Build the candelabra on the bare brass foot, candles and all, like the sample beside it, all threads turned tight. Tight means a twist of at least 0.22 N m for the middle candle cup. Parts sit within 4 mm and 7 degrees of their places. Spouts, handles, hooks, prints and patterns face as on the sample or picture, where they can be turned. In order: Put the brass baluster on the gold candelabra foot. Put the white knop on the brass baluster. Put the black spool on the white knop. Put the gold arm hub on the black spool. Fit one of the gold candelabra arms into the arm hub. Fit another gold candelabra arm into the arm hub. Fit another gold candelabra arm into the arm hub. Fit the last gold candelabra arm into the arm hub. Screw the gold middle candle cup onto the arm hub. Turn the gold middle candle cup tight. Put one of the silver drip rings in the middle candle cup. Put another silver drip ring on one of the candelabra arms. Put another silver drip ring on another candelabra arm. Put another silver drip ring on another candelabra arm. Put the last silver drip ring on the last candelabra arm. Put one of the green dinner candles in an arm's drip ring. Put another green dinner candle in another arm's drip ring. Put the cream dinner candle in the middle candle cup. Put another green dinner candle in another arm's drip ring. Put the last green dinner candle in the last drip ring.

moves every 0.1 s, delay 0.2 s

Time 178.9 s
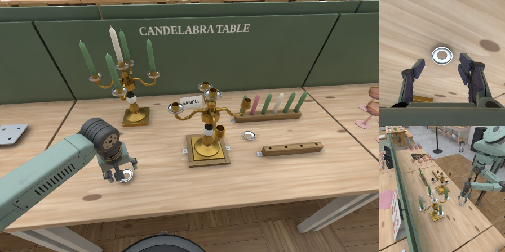C545 R438642332491598517411500454076e402579241

R499509502
R498518503
R498521504
R498519503
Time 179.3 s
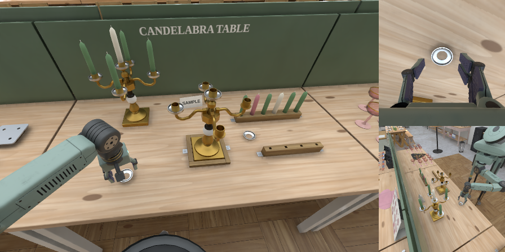C545 R437645333491598516411500454076e402579242

R499511502e500510500
hold
R500500500
hold
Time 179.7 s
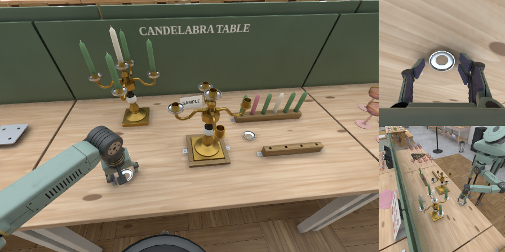C545 R437651334491598517411500454076e402583243

hold
hold
R500500500500500500476
hold
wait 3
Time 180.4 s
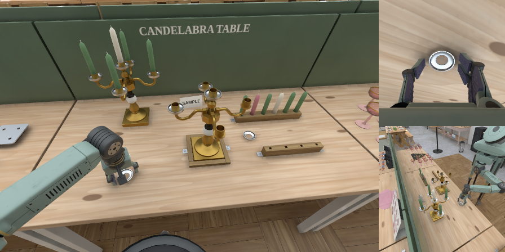C545 R437651334491598517411500454072e402584243

hold
hold
hold
R500495500
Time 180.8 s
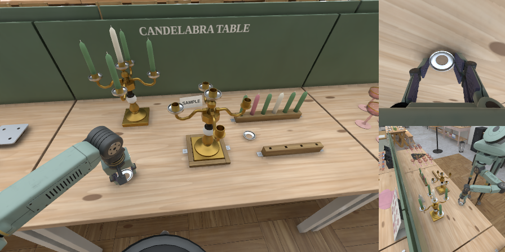C545 R437651334491598517411500453056e402584243

R500486500
R498473497
R495459493
R489451485
R482451476
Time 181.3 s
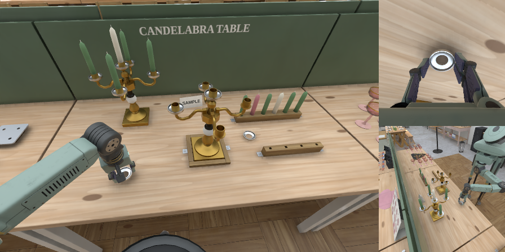C545 R437645333491598517412500453056e402581242

R477460468e506486457
R475475464
R478493470
R485506481
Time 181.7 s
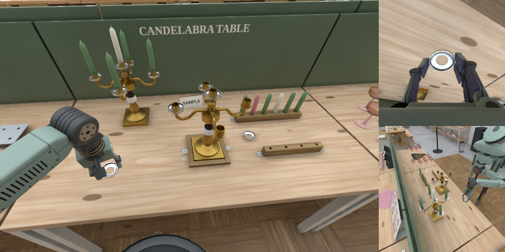C545 R430626324491598517411500454056e404571229

R492511490
hold
hold
R500500500
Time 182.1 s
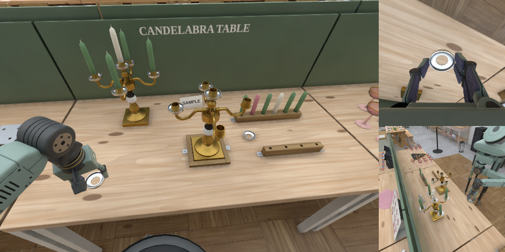C545 R423626315491598517411500454056e406573218

hold
B500499500
B499497500
B497493500
B495489500
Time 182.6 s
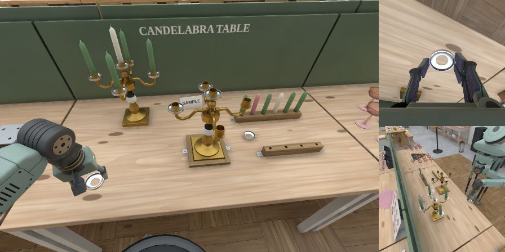C545 R423626315491598517411500454056e406573218

R501500500 B493485500
B492481500
B490478500
B489474500
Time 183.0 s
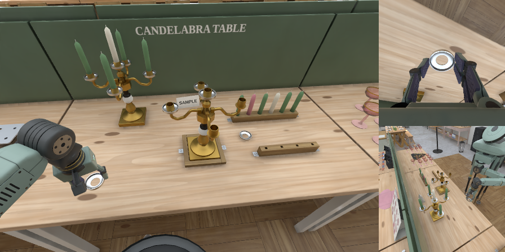C545 R423627315491598517411500453056e405573218

B487471500
B486468500
B485465500
B484463500
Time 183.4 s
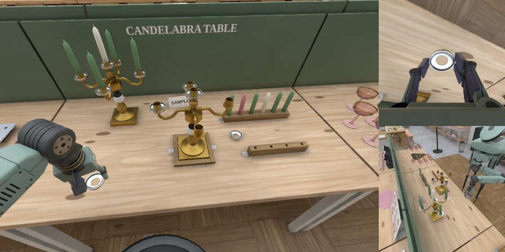C545 R423627315491598517411500454056e405573218

B483460500
B482458500
B481457500
B480455500
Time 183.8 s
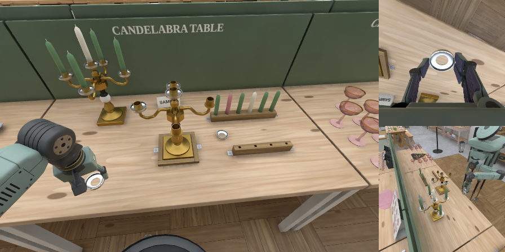C545 R423626315491598517411500454056e404573218

B480455500
B480455500
B480454500
B480453500
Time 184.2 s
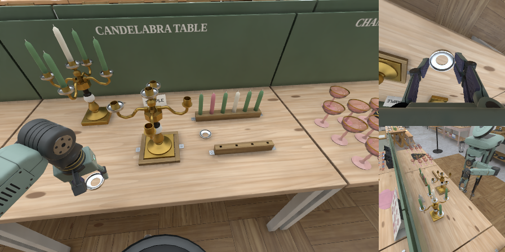C545 R423627315491598517411500454056e404573218

B480454500
B480455500
B481455499
B481456499
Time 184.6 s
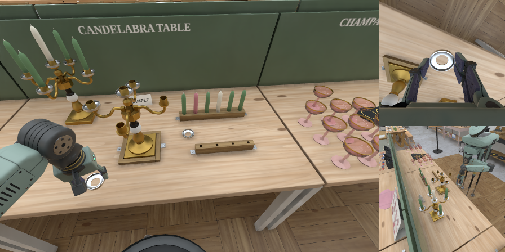C545 R423627315491598517411500453056e404573218

B481457500
B482459500
B483462500
B485465500
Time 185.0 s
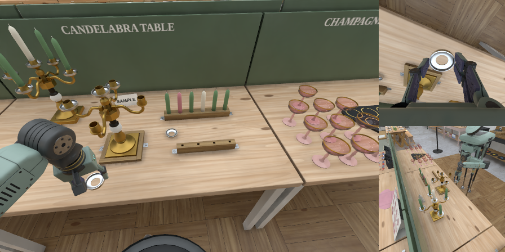C545 R423627315491598517411500453056e404573218

B486467500
B487470500
B488472500
B490476500
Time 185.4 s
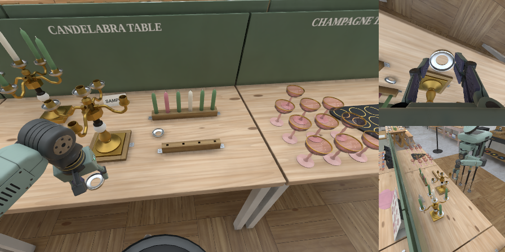C545 R423627315491598517411500454056e405573218

B491480500
B492483500
B494487500
B496491500
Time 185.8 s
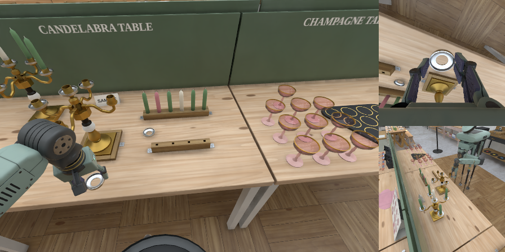C545 R423627315491598516411500453056e405573218

B498495500
hold
hold
hold
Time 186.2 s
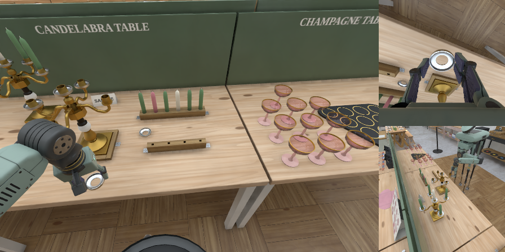C545 R423627315491598517411500454056e406573218

R500489500
R499478501
R495465505
R491455509
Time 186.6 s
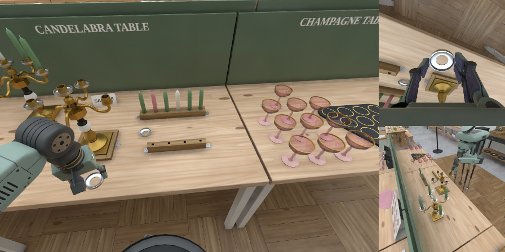C545 R423624315491598517411500453056e406573218

R487447512
R484446515
R480447518
R477448521
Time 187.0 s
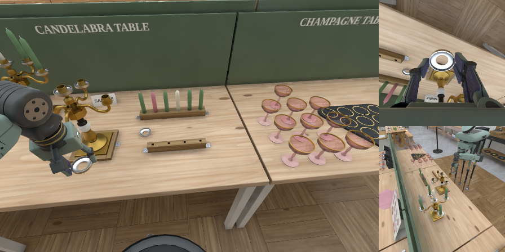C545 R419604319491598517411500454056e407564221

R474452524
R470457528
R469474530
R469490529
